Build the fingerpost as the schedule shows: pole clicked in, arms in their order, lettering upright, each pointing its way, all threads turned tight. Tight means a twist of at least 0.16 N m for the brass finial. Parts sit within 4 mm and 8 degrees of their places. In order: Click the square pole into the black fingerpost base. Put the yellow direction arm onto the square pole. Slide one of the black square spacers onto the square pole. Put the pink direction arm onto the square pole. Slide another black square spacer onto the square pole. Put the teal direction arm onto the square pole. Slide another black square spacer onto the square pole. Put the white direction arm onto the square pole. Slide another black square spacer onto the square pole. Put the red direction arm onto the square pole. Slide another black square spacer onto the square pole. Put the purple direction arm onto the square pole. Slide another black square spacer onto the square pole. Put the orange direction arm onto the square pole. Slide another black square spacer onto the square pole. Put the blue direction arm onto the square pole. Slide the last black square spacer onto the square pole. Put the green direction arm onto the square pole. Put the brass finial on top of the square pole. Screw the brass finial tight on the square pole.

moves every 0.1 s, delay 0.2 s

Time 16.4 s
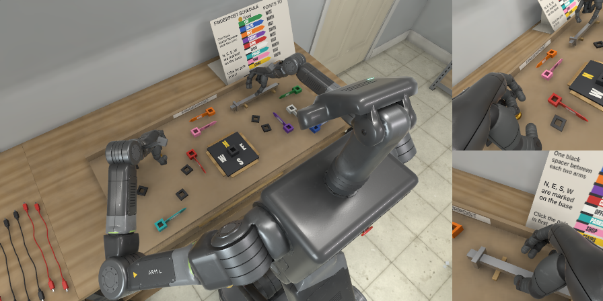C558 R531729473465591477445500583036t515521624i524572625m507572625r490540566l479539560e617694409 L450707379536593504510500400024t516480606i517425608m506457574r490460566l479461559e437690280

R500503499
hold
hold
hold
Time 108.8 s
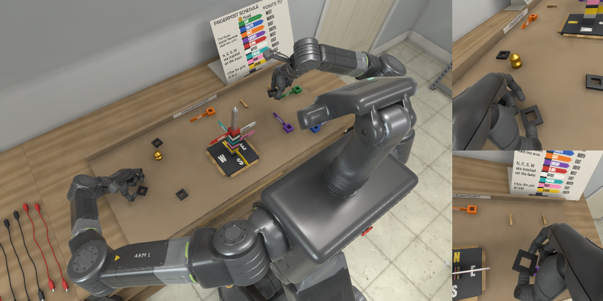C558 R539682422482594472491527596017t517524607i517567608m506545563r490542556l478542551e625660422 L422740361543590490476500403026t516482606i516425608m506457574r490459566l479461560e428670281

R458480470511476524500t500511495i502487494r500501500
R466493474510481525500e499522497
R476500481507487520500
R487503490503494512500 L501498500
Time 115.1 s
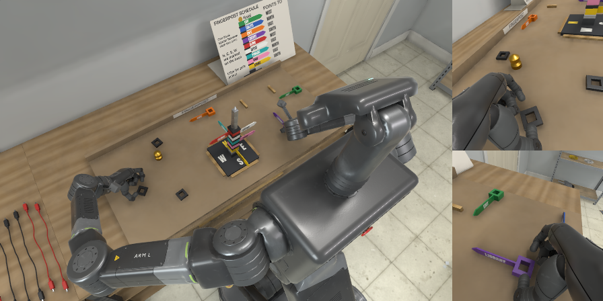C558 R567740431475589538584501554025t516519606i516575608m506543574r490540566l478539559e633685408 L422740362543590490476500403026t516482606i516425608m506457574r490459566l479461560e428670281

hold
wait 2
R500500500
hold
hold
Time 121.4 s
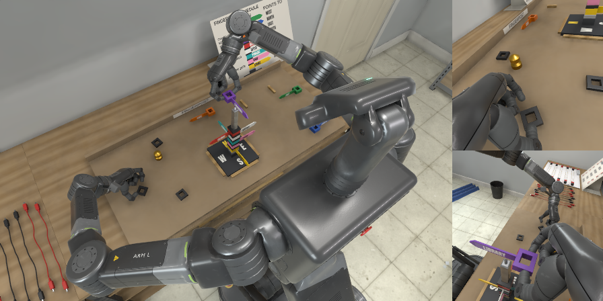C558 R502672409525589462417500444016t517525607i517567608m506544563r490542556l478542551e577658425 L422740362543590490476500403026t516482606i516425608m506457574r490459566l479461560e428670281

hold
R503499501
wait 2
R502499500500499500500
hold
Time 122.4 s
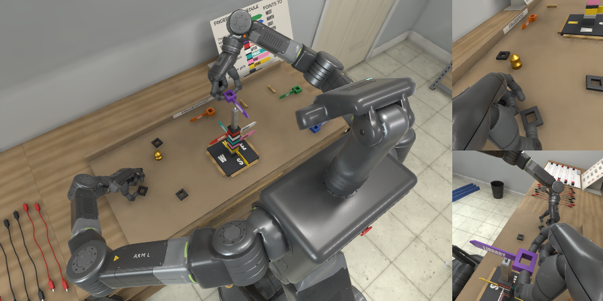C558 R502672409526589462417500444016t517525607i517567608m506544563r490542556l478542551e577658425 L422740362543590490476500403026t516482606i516425608m506457574r490459566l479461560e428670281

R511501485 L502512499
R507504490499500499500 L501508500
R504508495 L501505500
R502511499499500500500
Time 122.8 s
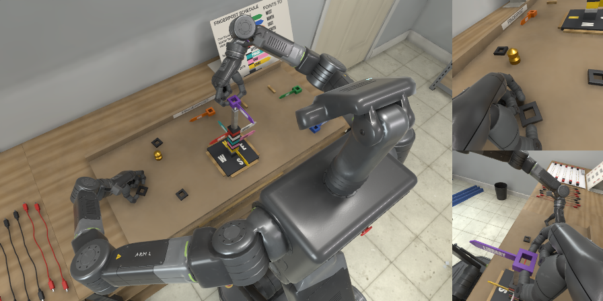C558 R506673403528588461418500443016t517525607i517567608m506544563r490542556l478542551e581661425 L422745362543590490476500403026t516482606i516425608m506457574r490459566l479461560e428673282

R502512500
R502512500
R501513499
R501515500
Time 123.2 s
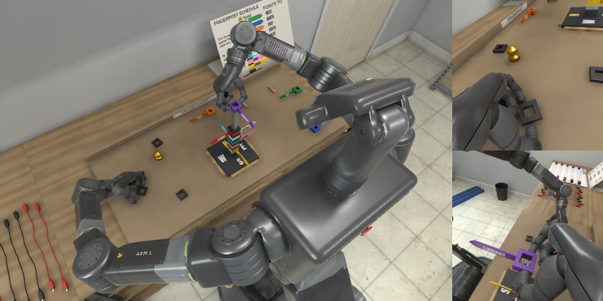C558 R507677402528587460418500443016t517525607i517567608m506544563r490542556l478542551e582664425 L422747362543590490476500403026t516482606i516425608m506457574r490459566l479461560e429674283

R501519500e503508498
R502527500e505510498 Li500499499
R502533500
R502535499
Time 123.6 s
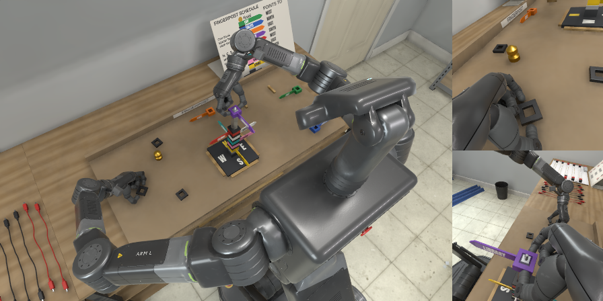C558 R507684402528587459418500443016t517525607i517567608m506544563r490542556l478542551e583667424 L422747362543590490476500403026t516482606i516425608m506457574r490459566l479461560e429673283

R501532499 Lt501500500
R501523500 Li500501500
R502515499 Li500501501
hold
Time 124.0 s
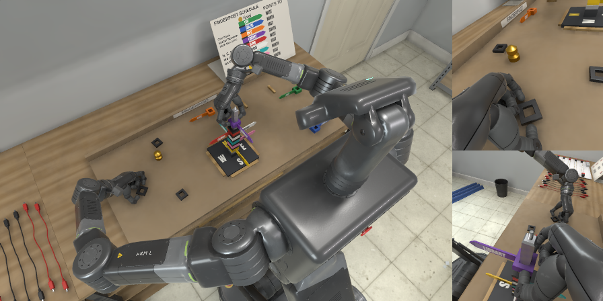C558 R507697402528587459418500443016t517525607i517567608m506544563r490542556l478542551e585673422 L422747362543590490476500403026t516482606i516424607m506457574r490459566l479461560e429673283

R501502500 Lt499500500
hold
hold
R502499499t500509496i502490496r500501500 L501500500t500498500i500503500
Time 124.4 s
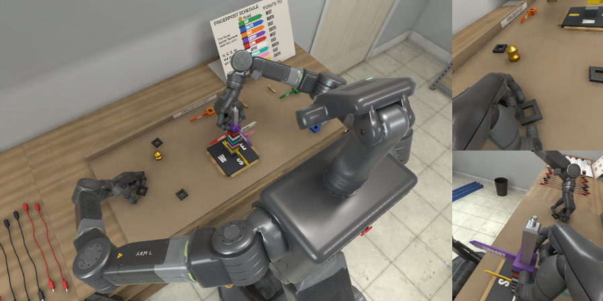C558 R507702402528587460418500443016t517525607i517567608m506544563r490542556l478542551e586675421 L422747362543590490476500403026t516482606i516425608m506457574r490459566l479461560e429673283

Rt500503499i501497499 Lt501496500i501505500
R501498500t500499500i500501500r500499500 Lt501496500
R500497501t500498500r500499500 Lt501496500i501505500
R496490507t500497500i500502500 Li500505500
R490484517500501500500t500497500i500502500 Li500505500
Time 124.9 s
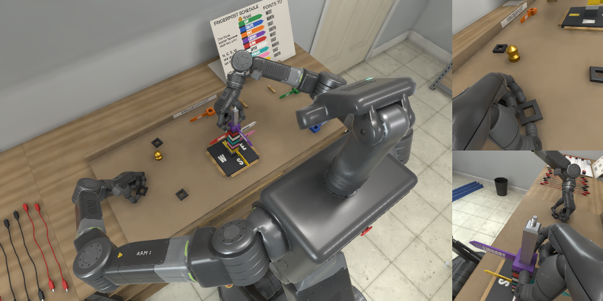C558 R507701402528587460418500443017t517525607i517568608m506544563r490543556l478542551e586675421 L422747362543590490476500403021t517479606i517429608m506457574r490459566l479461560e429674283

R483488531502509501500t499495500i499506499m500500502r500500501l500499501 Lt499501500i500502499
R480501541503519502500t499497499m500499506r500498503l501498504 Lt500496499i501505498m500500498r500500498l500499498
R483515543505529502500m500498507r500499506l500499503e511500502 Lt500491498i502509496m500500497r500500497l500500497
R487526541506535502500i500501500m500499507l501498505e523506502 L501497500t500490497i502510496m500500497l501500497
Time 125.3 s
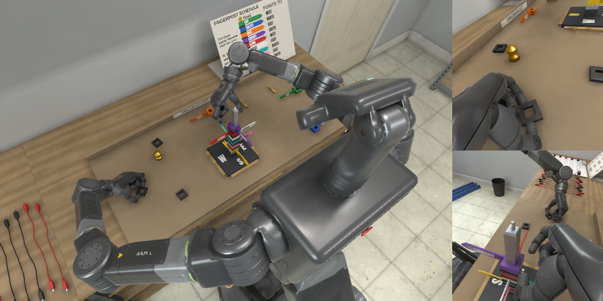C558 R502697408526587459415500447022t517521607i517571608m506545563r490542556l478542551e581672422 L422747362543590490476500403019t517478606i517432608m506457574r490459566l479461560e429674283

R489532539508538502500m500500505r500500503l500500503 L502487500t500488496i502512495m500500497r500500497l501500497
R489532538508539502500m500501504r500500502 L505474501499499500500t500490497i501511496m500500497r500500497
R489532537508540500500r500500502l500500502 L516462507493495502500t500494498i501508497m500500497l500500498
R489532536508539499500 L529457514487491503500t500495498i501507498m500500497r499500497l500500498
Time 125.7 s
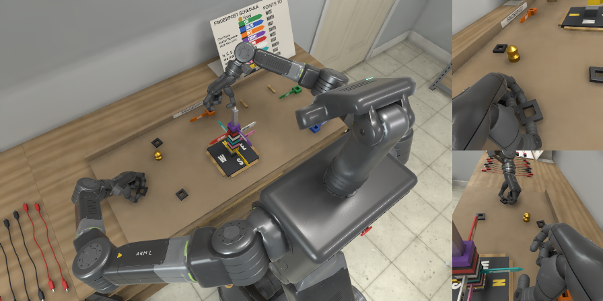C558 R495707425505591459401501489025t516519606i516575608m506543572r490541562l478540557e588673423 L423746362543590490476500403017t517477606i518432608m506457571r491459563l479461556e429673283

R488532536508539498500r500500502 L538454519485488502500t500494498i502509497m500500497l500500498
R487533536507539498500r500500502 L542452520488486501500t500493497i502510496m500500497r500500497l500499498
R487534532507538497500l500499501 L543452520493485500500t500491497i502511496m500500497r500499497l500499498e495475502
R489536528506536496500 L544452519497485500500t500490496i502512495m500499498
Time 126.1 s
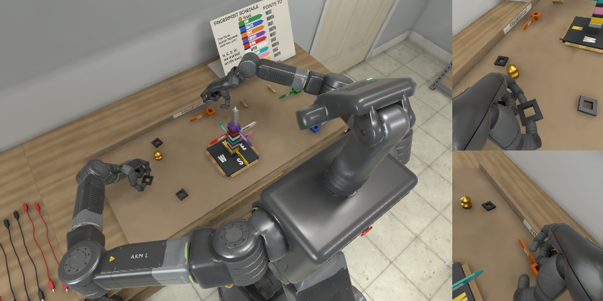C558 R489720441488595471410502543025t516519606i516575608m506544574r490540564l478540558e592677421 L432729366542589481487485402017t517476607i517432608m506457567r490460560l479461554e426663280

R492534518505530497500 L544452518499485500500t500489495i502513494m500499498l500499499
R496529510504522498500l501500500 L544453518500485499500m500499499r500499499
R499518504503512499500 L545452519500485499500t501489496m500499499l500499499
L545452519500485499500r500499499
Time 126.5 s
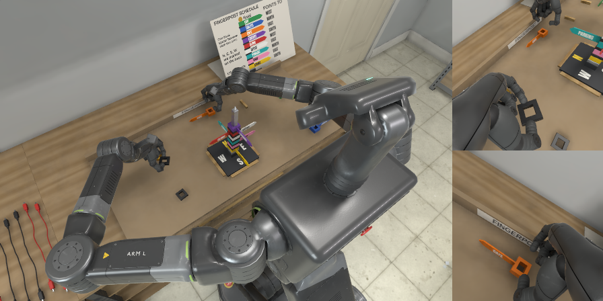C558 R484734453482597485440501580025t516519606i516575608m506544574r490540566l478539559e584682418 L449711374544588484507479403017t517476607i518432608m506456564r490459557l479460552e424654280

R502500500500501500500 L545452519500486499500
R501499499 L545453518500486499500e502476531
R501499499 L545453519500485500500
L546456519501485501500
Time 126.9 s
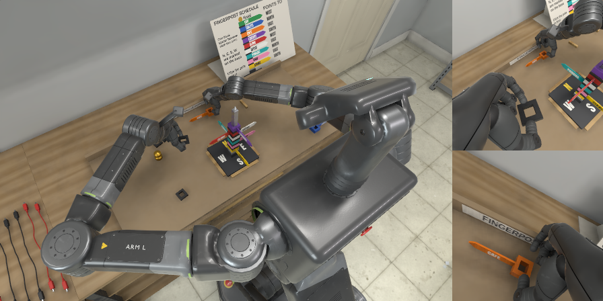C558 R484739455482598489449500586025t516519606i516575608m506544574r490540566l479539559e581685416 L467691382547588494527479406018t517476607i518432608m506455563r490458556l478459551e424647288

L549465519507486503500
L550476518513487507500
L544489515513490507500
L534499512510493505500t500491496i501512495r499499499e514494535
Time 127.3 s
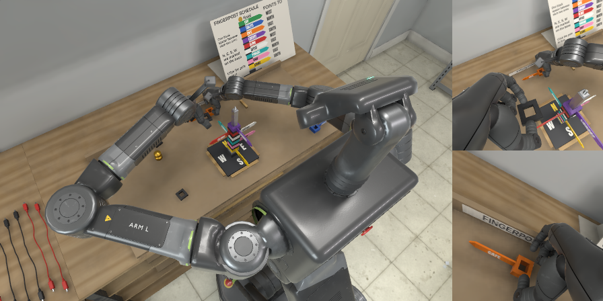C558 R484739455482598489449500586025t516519606i516575608m506544574r490540566l479539559e581684416 L486674391545589507546483413018t517476607i518432608m506455563r490458556l478459551e427637303

L519502507t500495497i501508497
Lt500496498i501507498
hold
hold
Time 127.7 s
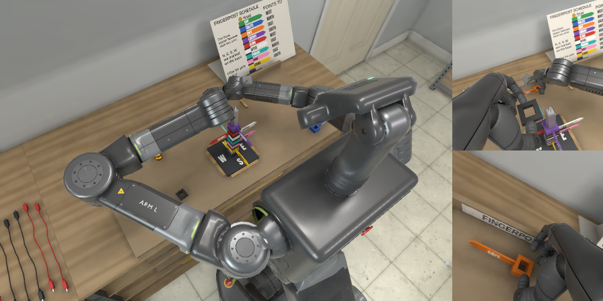C558 R484740455482598489449500586025t516519606i516575608m506544574r490540566l479539559e581685416 L500673397537590524556499417018t517476607i517432608m506455563r490457556l478458551e432634317

Li501507497
hold
L501500499
R500499499 L500501499500500501500
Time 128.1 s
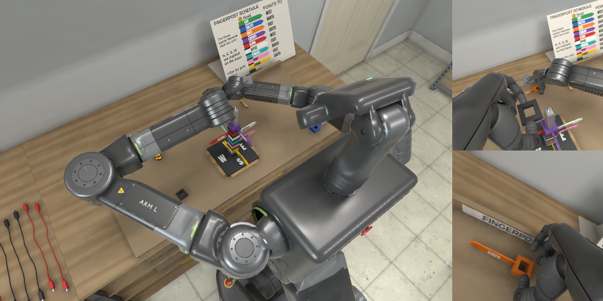C558 R484739455482598489449500586025t516519606i516575608m506544574r490540566l479539559e581685416 L500672397537590524556499417018t517476607i517432608m506455563r489457556l478458551e432634317

hold
hold
hold
R501504499 L509499504
R501510499 L516499509501499499500
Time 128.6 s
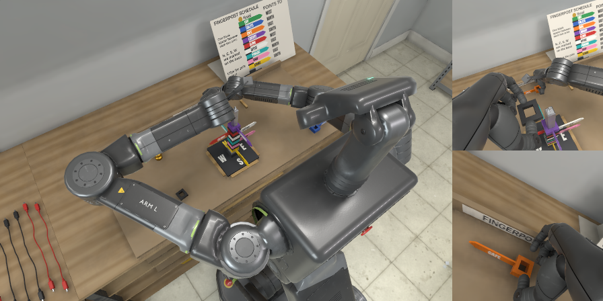C558 R484739455482598489449500586025t516519606i516575608m506544574r490540566l479539559e581685416 L499673397536590524556500417018t517476607i517432608m506455563r489457556l478458551e432634317

R501513499 L519500511
R501512499501500500500 L516501510
R501508499 L510504506501500500500
R500504499 L505508501
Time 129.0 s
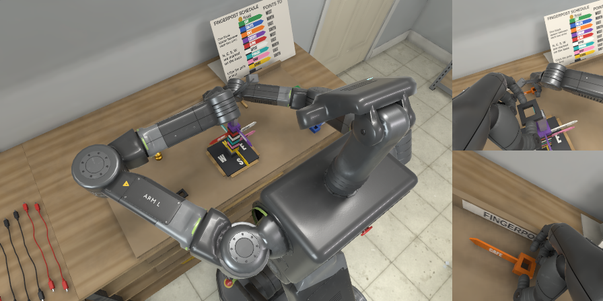C558 R484743455482598489449500586025t516519606i516575608m506544574r490540566l479539559e581686415 L504673400537590525556500417018t517476607i517432608m506455563r489457556l478458551e435634323

L501510499
L500511499
L500512499e498505499
Re499496501 L501513499
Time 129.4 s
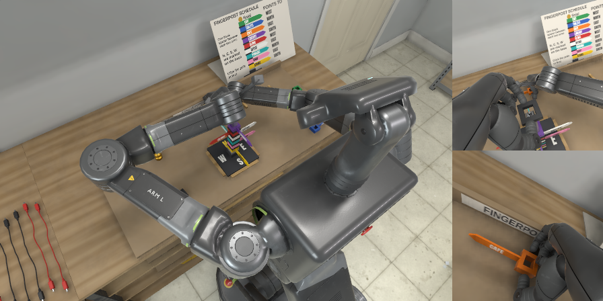C558 R484745455482598490449500586025t516519606i516575608m506544574r490540566l479539559e580687414 L507676402537589525556500417018t517476607i517432608m506455563r489457556l478458551e436636326

L501518499
L501523499
L500532499
L500535499
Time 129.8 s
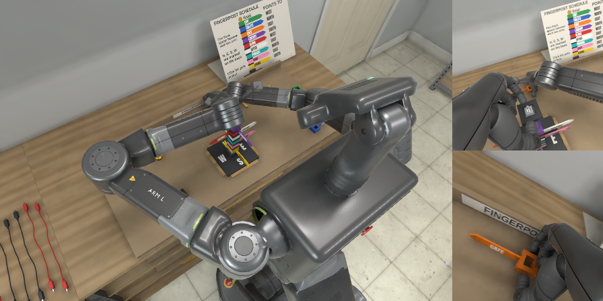C558 R484745455482598490449499586025t516519606i516575608m506544574r490540566l479539559e580686415 L507682402537589526556500417018t517476607i517432608m506455563r489457556l478458551e436639326

R501499499 L501530499
L501519499
L501508499
hold
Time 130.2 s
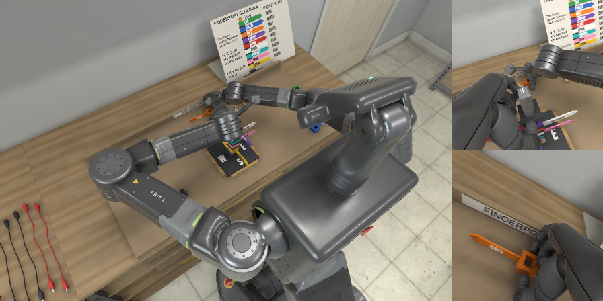C558 R484745455482598490449500586025t516519606i516575608m506544574r490540566l479539559e580686415 L507696402537589525556500417018t517476607i517432608m506455563r489457556l478458551e436648327

hold
R500500499t500501501i500497500 L500499499t499497498i501505498
Rt501504501i501495500 L500498499t500499500i501502500
R500500499t501504500 Lt500501500i500499500
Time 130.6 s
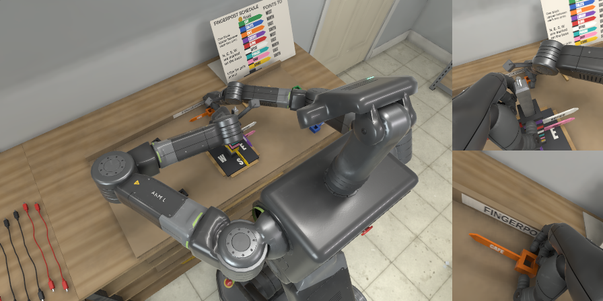C558 R484745455482598490449500586025t516519606i516575608m506544574r490540566l479539559e580686415 L507698402537589526556500417018t517476607i517432608m506455563r489457556l478458551e436650327

Ri501495500 L499497498t500502500
Rt500502500i500495500 L493490494t500502500i500498500e495490492
Rt500503500i500495500 L484484488499501499500t500503500i500498500
Rt500499500i500499500 L468490481493507496500t499505500i499493500m500501502r500501501l500501501
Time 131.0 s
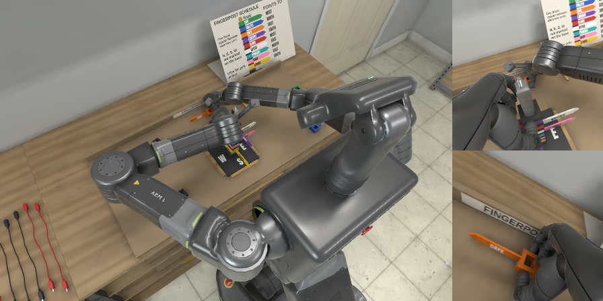C558 R484746455482598490449500586019t517523606i517569608m506544574r490540566l479539559e580686415 L507698401537589525556500417020t517477607i517430609m506455563r489457556l478458551e436649326

Rt500503499i501496498m500500499r500500499l500500499 L456502476487514493500t499503500i499495499m500501505r500501502
Rt500508497i501492496m500500497r500500497l500500497 L454513479481519491500m500500506r500502506l500501504
Rt501512496i502489495 L460521484477522491500m500500506r500501504l501501504
R501497500m500500497r500500497 L465525488477525491500m500500506l501501506
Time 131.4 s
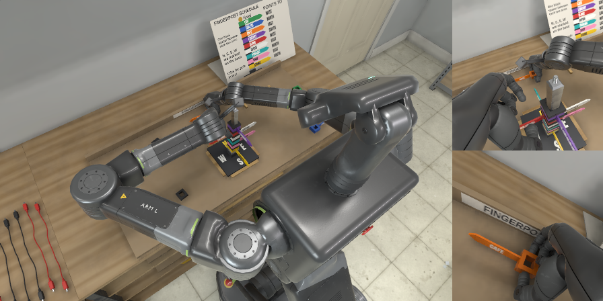C558 R484746455482598490449500586018t517523607i517567608m506544574r490540566l479539559e580686415 L495695394543589513548490413026t517482607i516425608m506456565r490458557l478459551e429644312

R502487501t501512496i502487495m500500497r500500497l501501498 L464530485484529495500m500501505r501502503
R502475500500498500500m500500497l501501498 L459535480493534498500r501502503l501501504
R506466499500488500500m500500497r499500497l501501498 L454539476499537500500r500501503l500500502
R512464497500477500500m500500497r499500497l500500498 L454540474501537500500m500500501
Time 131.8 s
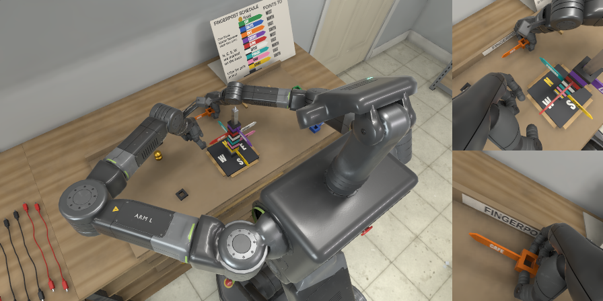C558 R484745455482598490449500586016t517524607i517567608m506544570r491540562l479539556e580686415 L479705387550582472515460409026t516482607i516425608m506456572r490460561l478461557e427646306

R525473496500469500500 L459541472501537501500r500499502l500500501
R538485494499466500500m500500497r500501497l500500498 L468541470503537500500e503519501
R548494493499464500500 L484541463514536493500e500524481
R551497491499463500500 L499539457524532484500e498529461
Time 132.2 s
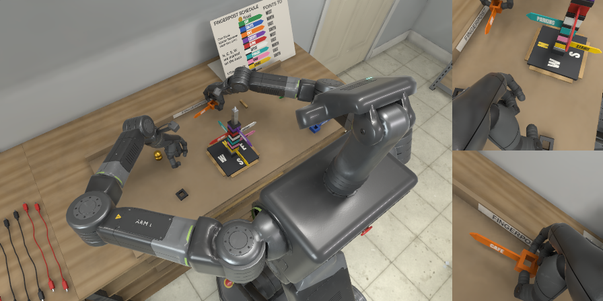C558 R488732453486598486428500569016t517525607i517567608m506544566r490540559l479540553e589680420 L460722376530582451469459414026t516482607i516425608m506457574r490461564l478461559e427656304

R551498489500463501500m500501498r500501499l500501499 L510530461524523482500
R550498489500464501500 L513520471518515485500
R551499490499463500500 L510509485510508491500
R550502491499463500500r500502499
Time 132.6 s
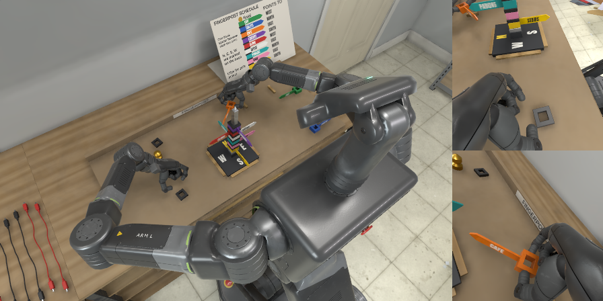C558 R508731450495598481403500526016t517525607i517567608m506544564r490541557l479540552e604678421 L457738361524589461430488430026t516482607i516425608m506456574r490460566l479461560e427667292

R545506492499465500500
R539511492499468500500 L501500500
R527516493499474499500
R515519495499481499500
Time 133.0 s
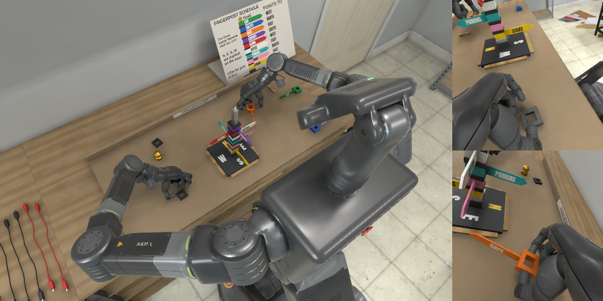C558 R528732446505598481403500476016t517525607i517567608m506545563r490543556l478541551e611677420 L460740358529590467425500434026t516482607i516425608m506456574r490460566l479461560e428670289

R506520497499489499500e487503500
R503518499
R501516500
R501514499
